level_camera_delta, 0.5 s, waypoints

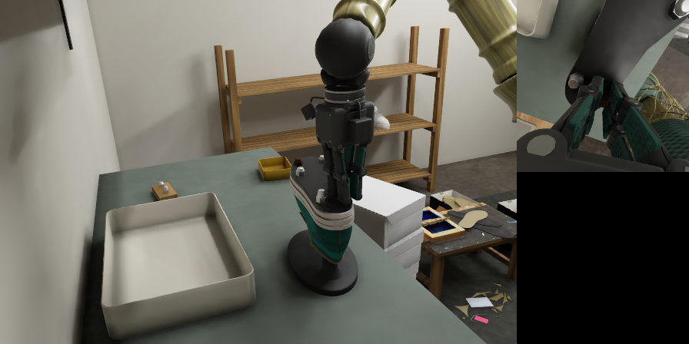R 126 312 681, 1 100 1, 90 -1 43, 12. Base. Camera 517, -2 37 93, 100 7 0

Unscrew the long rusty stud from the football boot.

R499500500499390499497
